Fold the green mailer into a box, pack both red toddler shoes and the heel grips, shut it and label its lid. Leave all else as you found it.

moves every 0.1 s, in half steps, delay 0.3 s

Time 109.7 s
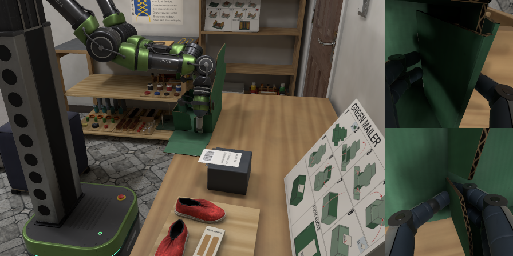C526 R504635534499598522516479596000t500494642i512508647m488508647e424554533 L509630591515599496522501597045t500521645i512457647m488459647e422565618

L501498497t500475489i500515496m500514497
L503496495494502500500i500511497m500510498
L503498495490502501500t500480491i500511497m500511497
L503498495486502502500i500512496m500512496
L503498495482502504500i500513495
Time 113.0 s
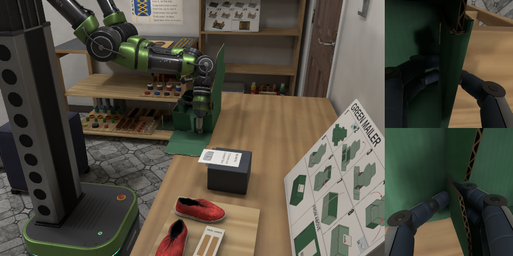C526 R504635534500598521516479596000t500494642i512507646m488507646e425554533 L510632594518598509520487597003t500503643i512482643m488482644e424563616

Lt500479488i500521489m500515495
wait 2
R490516501t500505499i500493498m500493498
R490510501t500501500i500499500m500499500
R490504501t500498500i500501500m500501500 L501510496498500501500
R491500503t500497500i500503500m500503500
R491500503t500496500i500504499m500504500 L499508496492502501500
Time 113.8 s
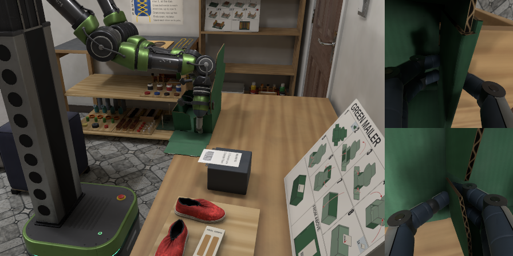C526 R504635533500598521516479596000t500494642i512508647m488508647e425554533 L510632594519598512520484597003t500503643i512483642m488483644e424563615

Rt500493501i500507499m500509500 L497506499489502499500
Rt500490503i500506500m500508500 L497504499485502501500
R496498501t500488504m500505500 L498502501485502501500
R497488499t500487504 L498502501484504501500t500480489i500522488
R497474499t500487504 L498500501481504500500
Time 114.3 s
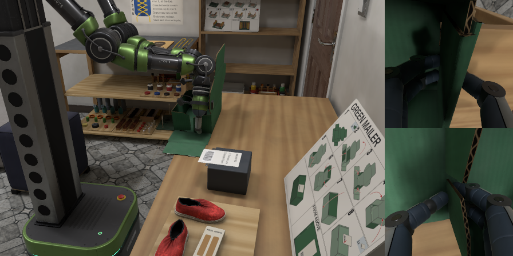C526 R503634534498598521517479596006t500490642i512513646m488513646e423555533 L510632594519598508520488597003t500503643i512483642m488482645e423564617

R497450497t500488503 L496500501477506501500
R497424499t500495502 L497498503471506501500
R497404499t500505500 L497498503465508501500
R497394503t500508499 L497498505462508500500t500482490i500524487m500517494
R499402515505502496500 L497496505466508499500
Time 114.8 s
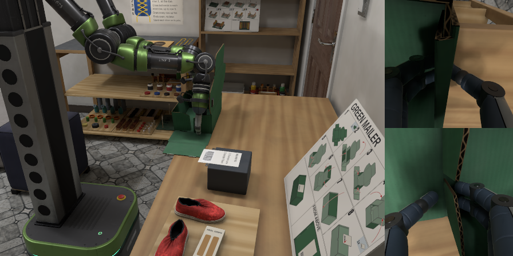C526 R503630534498598521517479596025t500474647i512516647m488517646e422556533 L510632594519598496523500597003t500502643i512482643m488482645e419566620

R502416531511502490500t500504499 L497496505472506499500
R507438553520502485500 L499496503t500484491m500519492
R511456572529502478500
R514470586534502474500
R514478592537502471500t500502499
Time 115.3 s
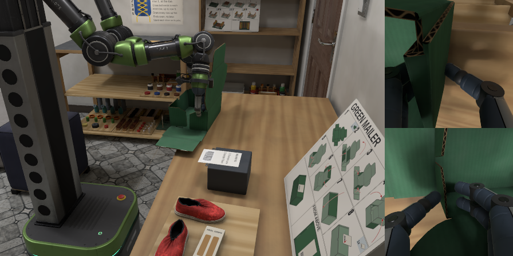C526 R504612536502597524517476596018t500481646i512516647m488517646e419558533 L510631594518595475527520594003t500501643i512481643m488481646e415569626

R512482593537504471500 L498498501498500501500
R512482589535504472500
R510486575530502477500
R508488556523502482500
R503492535t500500501
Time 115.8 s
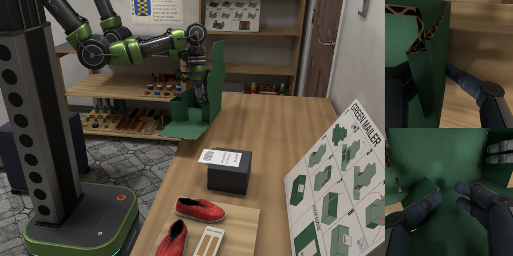C526 R507607553518588544512454588016t500483645i512516647m488517646e413562535 L510631594518594472527523594003t500501643i512482643m488481646e415569626

hold
hold
hold
hold
hold
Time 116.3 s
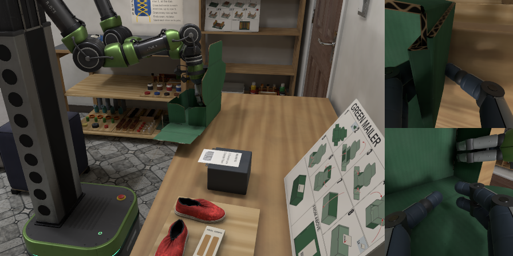C526 R509605562526580554508443582016t500483646i512516647m488517646e410563535 L510631594517594472527523594003t500501643i512482643m488481646e415569626

hold
L497498499
hold
L496498499
hold
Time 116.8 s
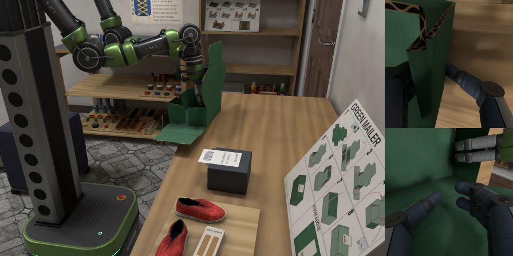C526 R509605562527580554508442581016t500483646i512516647m488517646e410563535 L510631594517594472527523594003t500501643i512482643m488481646e415569626

hold
hold
R504502518504500499500t500505499i500496500m500496500
R513504538508500499500t500506499i500495500
R526508572516500499500t500506500i500495500m500495500
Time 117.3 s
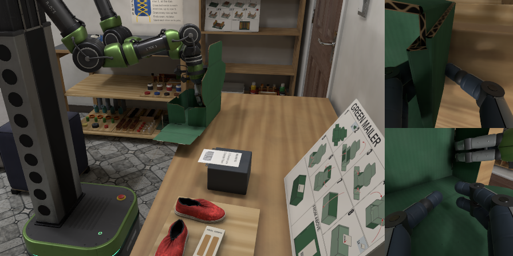C526 R509605562526580554508442581016t500483646i512516647m488517646e410563535 L509631594517594472527523594003t500501643i512482643m488481646e415569626

R536510598522500497500t500505500i500495500m500495500
R545512616527500498500t500504500i500495500m500495500
R546514622528500497500t500505500i500495500m500495500
R541512613524500496500t500504500i500495500m500495500
R532512597518500496500i500496500m500495500
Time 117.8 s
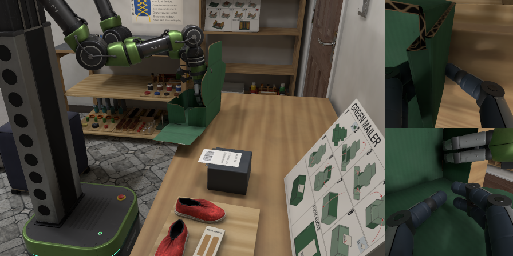C526 R513606572527575560508436577004t500490646i512510647m488511647e415560538 L509631594517594472527523594003t500501643i512482643m488481646e415569626

R521510571t500507497i500494498m500494498
R512508549t500518490i500485493m500486493
Rt500525484i500480489m500481489
Rt500521487i500482490m500483491
Rt500514493i500488494m500489495
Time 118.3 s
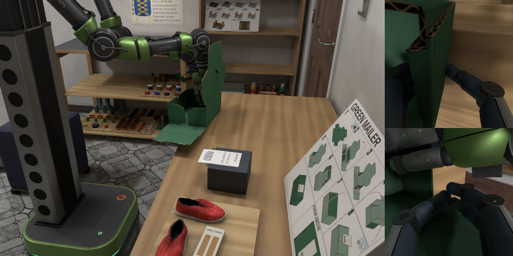C526 R520609593528566569506427568000t500497644i512504646m488504646e422555544 L509631594517594472527523594003t500501643i512482643m488481646e415569626

Rt500506497i500494497m500495498
Rt500500499i500499500m500499500
Rt500497501i500502501m500502501
Ri500501500
R496498499501500502500t500498500i500501500m500502500 Lt500488495i500520490m500516494
R494496494497498503500t500494500i500505500m500505500 L498498501502500499500t500491497i500514494m500511496
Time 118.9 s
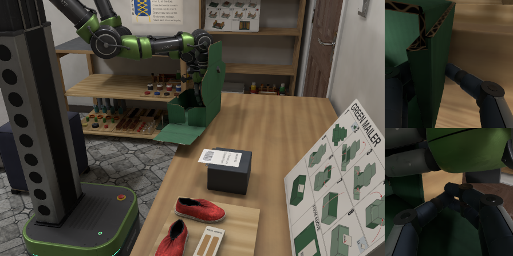C526 R521609594528566570506426567000t500496644i512504646m488505646e422554545 L509631594517594472527523594003t500501643i512482643m488481646e415569626

R491492490495496504500t500489501i500510501m500509501 L498498501504500499500t500493498i500511496m500509497
R489490487491496505500t500487502i500512501m500510501 L498498501506500498500t500494498i500509497m500507497
R490490489493496504500i500508501 Lt500495498i500508497m500506497
R491494492t500496501i500504500 Lt500497498i500507497m500506497
Li500506498m500506498
Lt500498499m500505498
